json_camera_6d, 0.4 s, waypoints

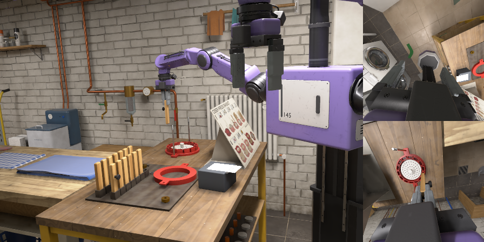R -81 -99 1762, 6 98 18, -93 -1 38, 11. L 153 -78 676, 6 98 19, -52 -13 84, 94. Base. Camera 494, -6 -98 -19
{"right": {"position": [-0.081, -0.099, 1.762], "rotation": [-0.374, 0.191, -0.907, -0.925, -0.014, 0.379], "gripper": 0.011}, "left": {"position": [0.153, -0.078, 0.676], "rotation": [-0.853, 0.145, -0.502, -0.519, -0.131, 0.845], "gripper": 0.094}, "base": [0.000, 0.000, 0.000]}

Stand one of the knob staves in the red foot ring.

{"right": {"position": [-0.077, -0.024, 1.774], "rotation": [-0.374, 0.198, -0.906, -0.926, -0.019, 0.378], "gripper": 0.000}, "left": {"position": [0.153, -0.078, 0.676], "rotation": [-0.853, 0.145, -0.502, -0.520, -0.131, 0.844], "gripper": 0.094}, "base": [0.000, 0.000, 0.000]}
